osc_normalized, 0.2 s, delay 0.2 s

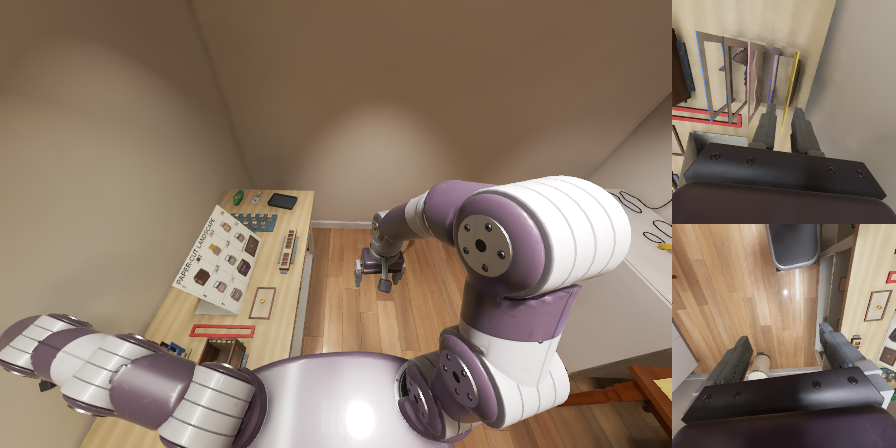R 322 -133 427, 0 0 -100, 0 100 0, 94. L 236 705 179, -1 -1 -100, 12 99 -1, 24. Base. Camera 20 -1 989, 68 -4 -73, -6 -100 0

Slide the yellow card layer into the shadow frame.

[0.000, -0.003, 0.000, 0.000, 0.000, 0.000, -1.00, 0.000, -0.003, 0.002, 0.000, 0.000, 0.000, 0.49, 0.000, 0.000, 0.000]
